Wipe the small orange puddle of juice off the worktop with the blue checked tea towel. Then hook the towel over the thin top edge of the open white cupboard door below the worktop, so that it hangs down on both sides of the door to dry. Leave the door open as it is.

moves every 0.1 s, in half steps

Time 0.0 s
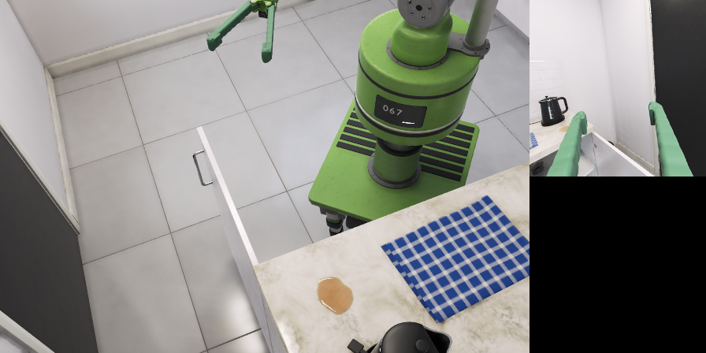C553 R463728526465507406406498535140e522633583

hold
R505502487502498501500
R512508466504496499495
R520514439510494497500
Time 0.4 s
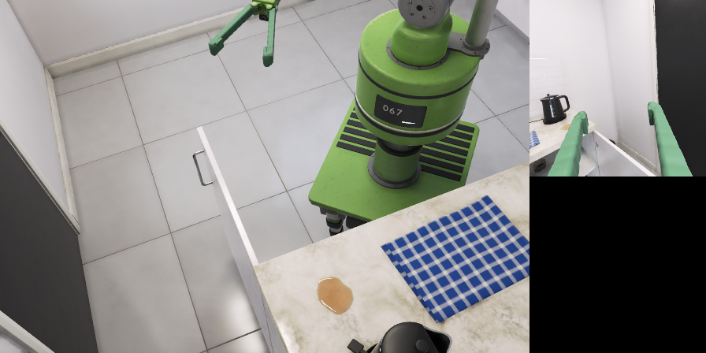C553 R464729522467508406406497533136e522632581

R525518418512492496496
R531520407514490496500
R533520406514488496497
R536520405514488496500
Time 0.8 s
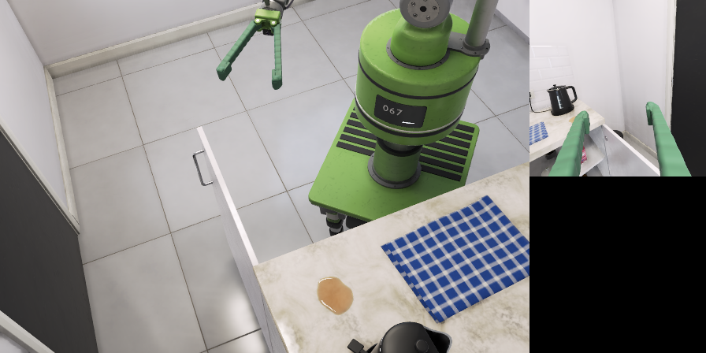C553 R471734500475520405403497525129e521627568

R538522405513488498497
R542522407513490498500
R547520410516490497496
R550520412516490497500
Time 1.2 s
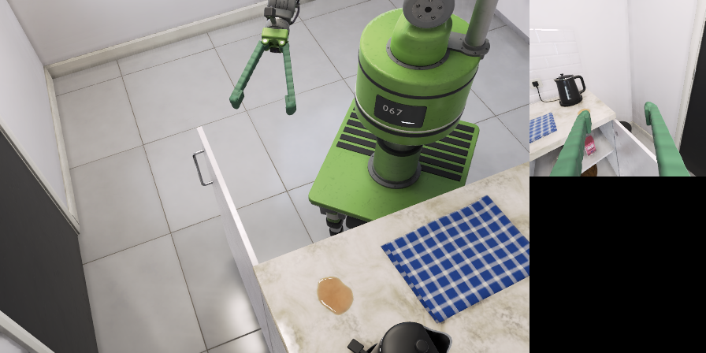C553 R481738479483531406401496516122e523621553

R552520412513490498497
R554520413513490498500
R557520416513490498497
R561518418513490498500
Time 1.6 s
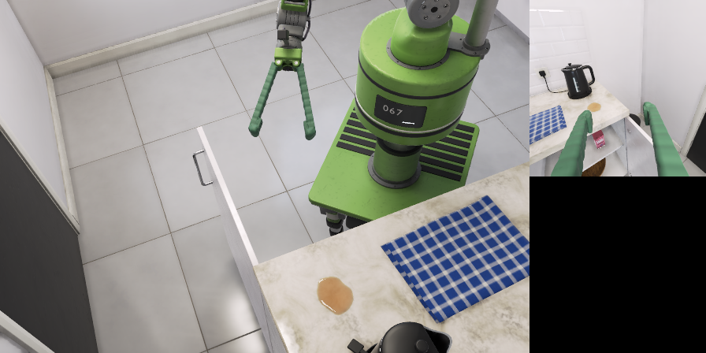C553 R494743459490540409400496509116e527617538

R562520420513490498497
R566520422513490498500
R569520425513490498497
R570518427513490500500
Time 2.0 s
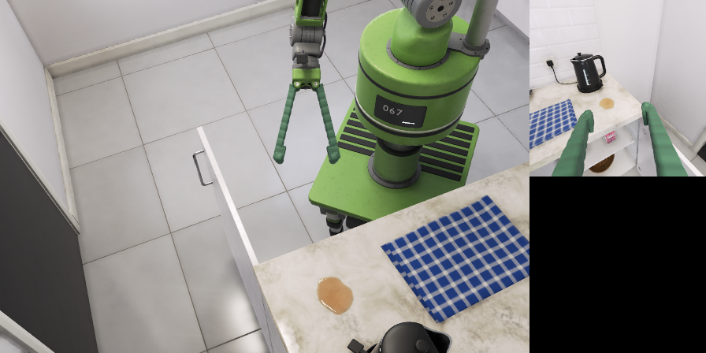C553 R509748442498550413400496501110e534614524

R572518428513490500497
R575520431513490498500
R578520434513490498496
R580520437513490500500
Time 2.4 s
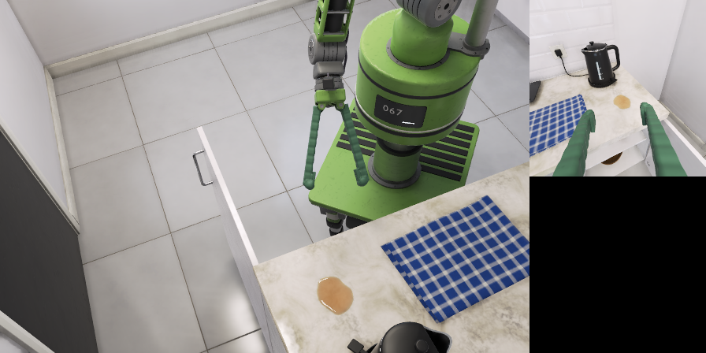C553 R526752427504559419400497493103e544611511

R581520440513490500497
R584520443513490500500
R585520445513490500496
R587520446513488500500
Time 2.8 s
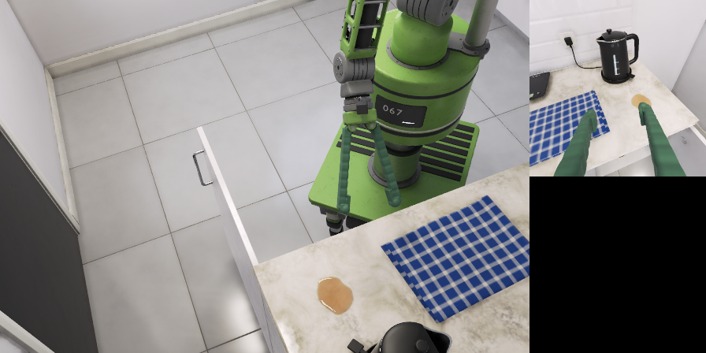C553 R545757414509567426401497485097e556610501

R590520449513488500497
R590522456515490501500
R591522458515490501496
R589528459513488498500
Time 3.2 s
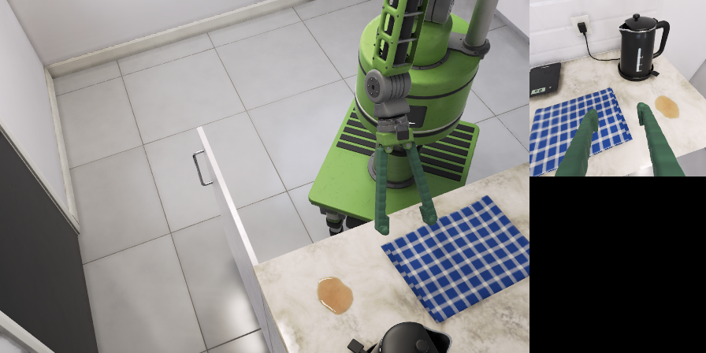C553 R566762404514575435403498477090e567611493

R582536459513488498500
R568542463511490500500
R554546468
R542548472
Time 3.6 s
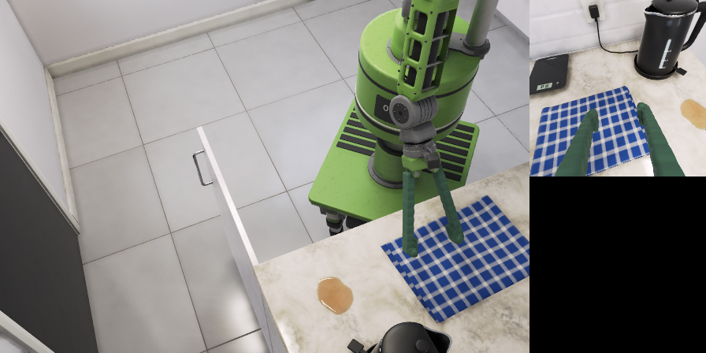C553 R580772396517579441404500472090e574616482

R533552473
R526548475
R517540483500500500500
R510524491
